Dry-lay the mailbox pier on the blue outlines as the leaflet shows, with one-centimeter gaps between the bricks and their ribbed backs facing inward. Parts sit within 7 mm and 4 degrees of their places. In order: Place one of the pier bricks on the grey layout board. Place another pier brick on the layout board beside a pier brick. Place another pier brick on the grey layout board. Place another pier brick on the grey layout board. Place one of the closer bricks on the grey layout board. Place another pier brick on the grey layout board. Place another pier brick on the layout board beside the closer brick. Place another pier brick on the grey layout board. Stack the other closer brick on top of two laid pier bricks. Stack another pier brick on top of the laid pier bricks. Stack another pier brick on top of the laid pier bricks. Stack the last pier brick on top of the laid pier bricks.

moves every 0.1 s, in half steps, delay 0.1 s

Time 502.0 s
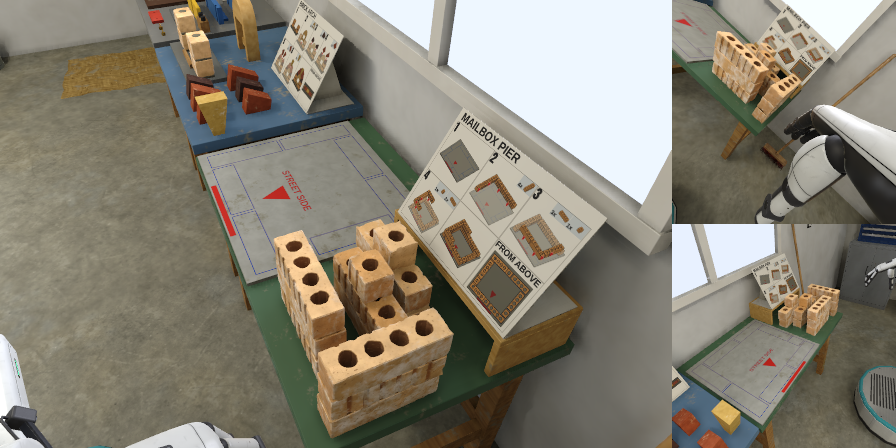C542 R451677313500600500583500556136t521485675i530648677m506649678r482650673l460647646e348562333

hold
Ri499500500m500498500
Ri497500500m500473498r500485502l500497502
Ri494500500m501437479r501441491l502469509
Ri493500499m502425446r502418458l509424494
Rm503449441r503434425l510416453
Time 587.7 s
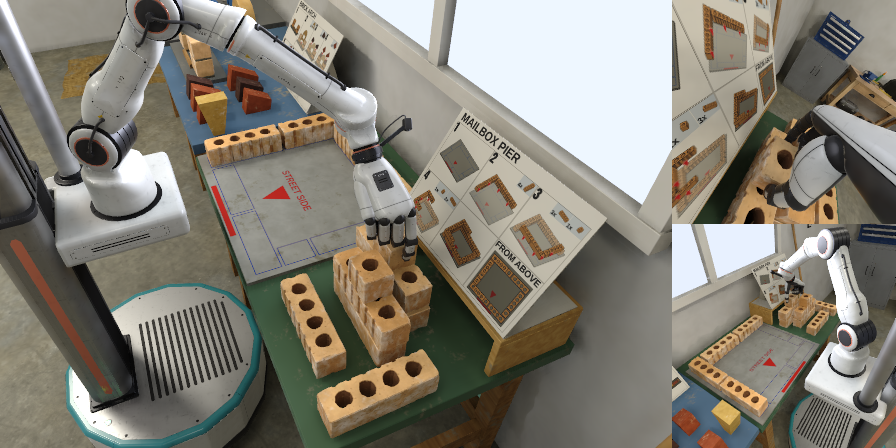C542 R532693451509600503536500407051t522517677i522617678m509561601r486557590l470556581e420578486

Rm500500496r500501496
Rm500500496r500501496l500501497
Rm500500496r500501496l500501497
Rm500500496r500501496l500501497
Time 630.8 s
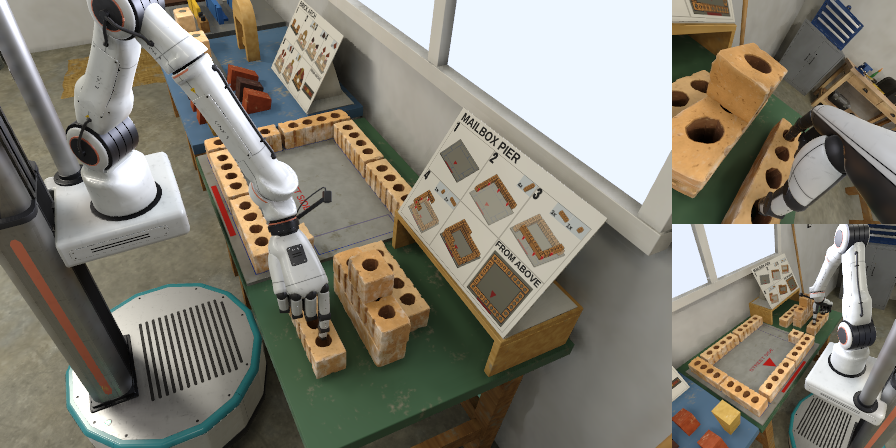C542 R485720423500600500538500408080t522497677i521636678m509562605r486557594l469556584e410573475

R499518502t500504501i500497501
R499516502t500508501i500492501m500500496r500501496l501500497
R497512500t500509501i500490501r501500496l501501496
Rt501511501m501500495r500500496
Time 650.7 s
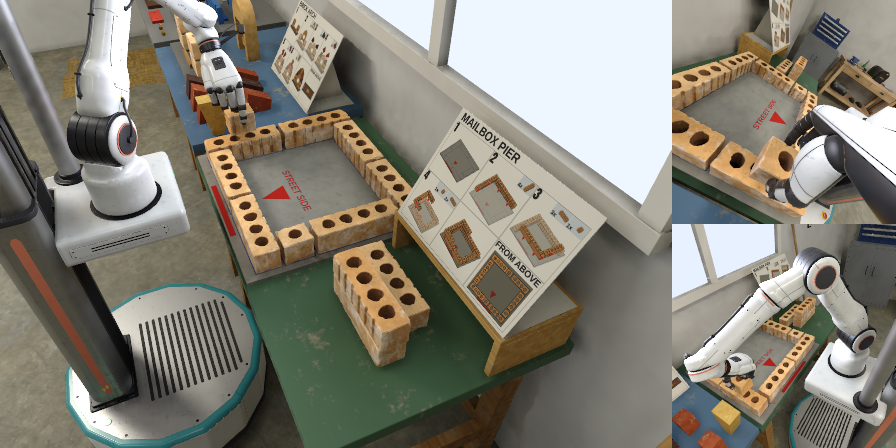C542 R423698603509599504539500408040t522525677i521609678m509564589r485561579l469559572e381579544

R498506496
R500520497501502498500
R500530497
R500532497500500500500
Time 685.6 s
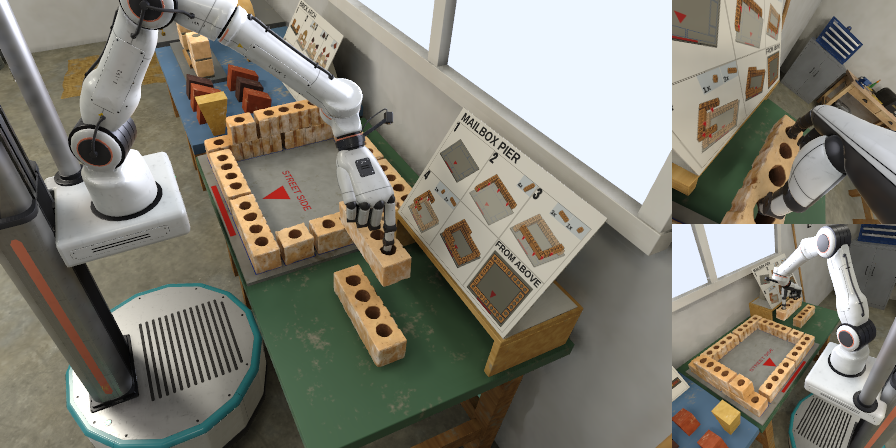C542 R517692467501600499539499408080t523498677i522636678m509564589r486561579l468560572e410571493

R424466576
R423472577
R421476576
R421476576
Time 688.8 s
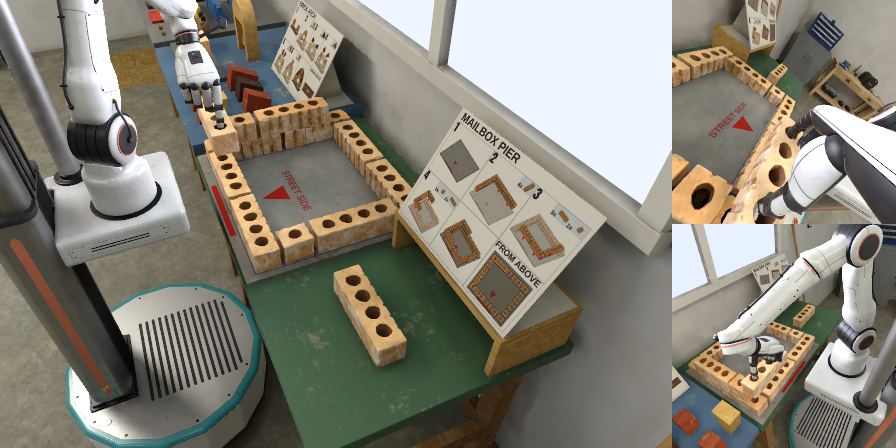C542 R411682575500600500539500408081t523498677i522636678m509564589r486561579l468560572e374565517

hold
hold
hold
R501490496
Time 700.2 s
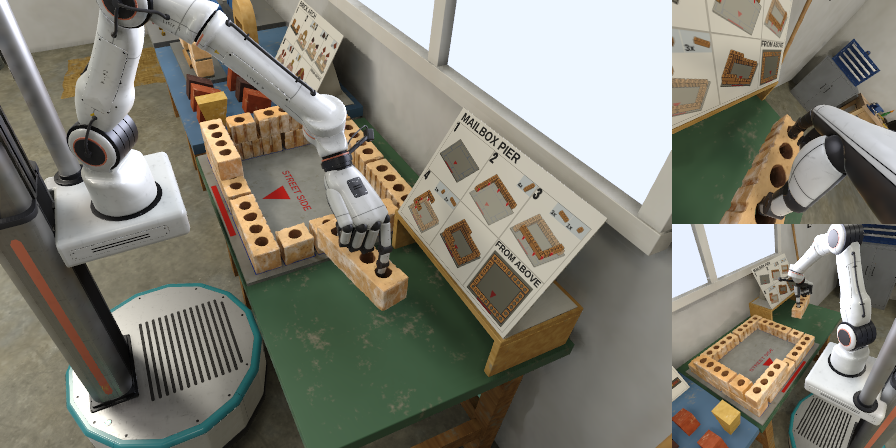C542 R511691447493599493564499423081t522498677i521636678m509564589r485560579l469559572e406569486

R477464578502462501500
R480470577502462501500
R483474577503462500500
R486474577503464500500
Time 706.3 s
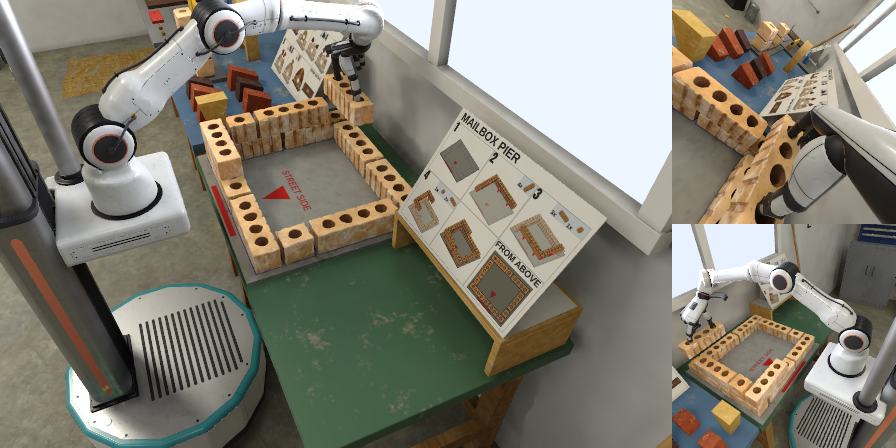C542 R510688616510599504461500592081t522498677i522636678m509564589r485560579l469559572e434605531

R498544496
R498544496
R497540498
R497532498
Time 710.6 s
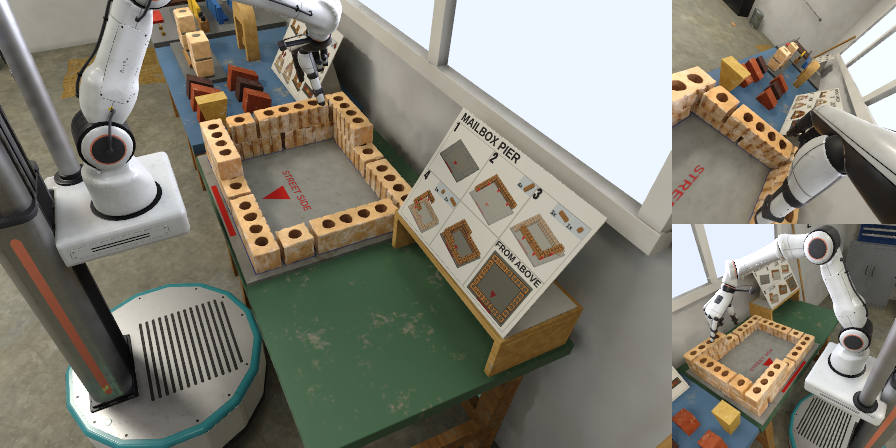C542 R482672592511599505461500592098t521485675i521646677m509562605r486557594l470555585e408573513

R500498497
hold
hold
hold
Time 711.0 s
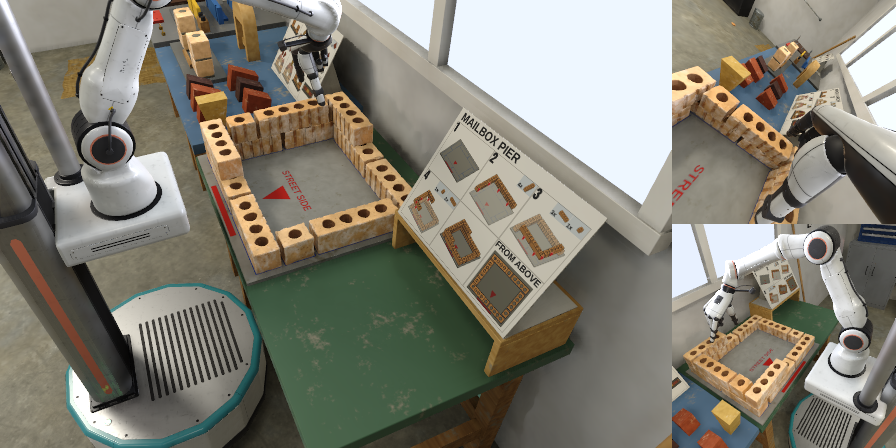C542 R482672592511599505460500592098t521485675i521646677m509562605r486557594l470555585e408573513

hold
hold
hold
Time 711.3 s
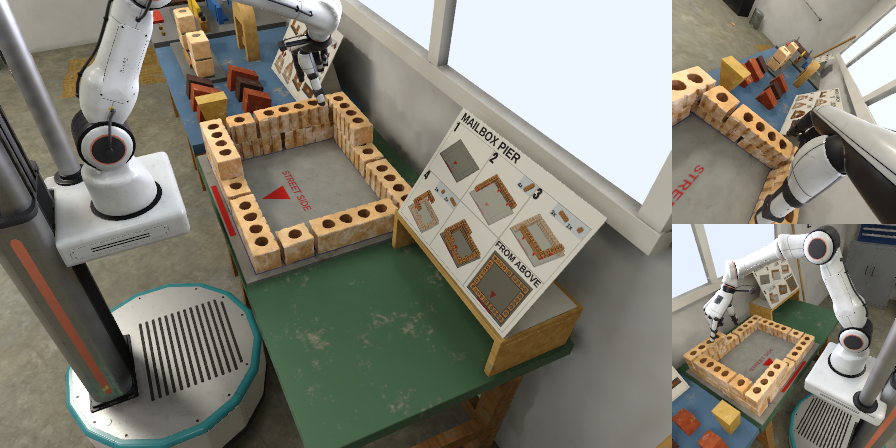C542 R482672592511599505461500592098t521485675i521646677m509562605r486557594l470555585e408573513

hold
hold
hold
hold
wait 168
done
